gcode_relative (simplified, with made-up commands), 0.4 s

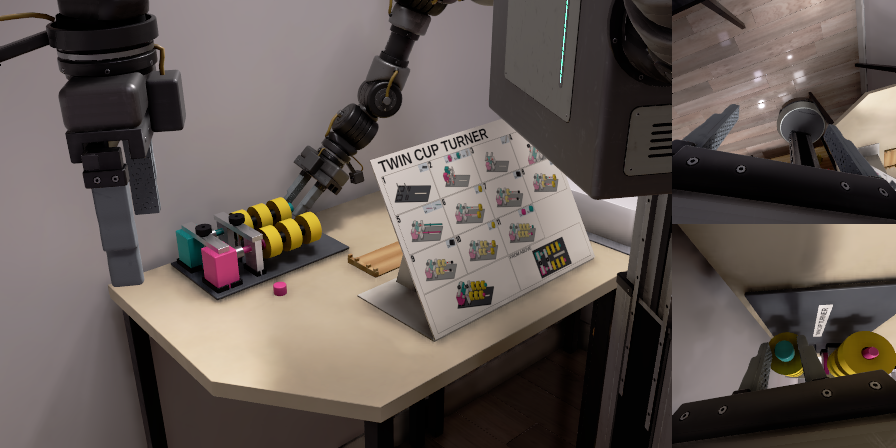R 409 -564 61, 68 24 -69, -51 84 -21, 34. L 561 332 439, 0 0 -100, 0 -100 0, 110. Camera 466 846 668, -9 -90 -42, -99 12 -4

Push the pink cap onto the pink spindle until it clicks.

T1 G91 G1 X-9.7 Y13.5 Z34.1 A0.2 B0.7 C-1.1 S45.6
T2 G91 G1 X-0.1 Y0.1 Z0.0
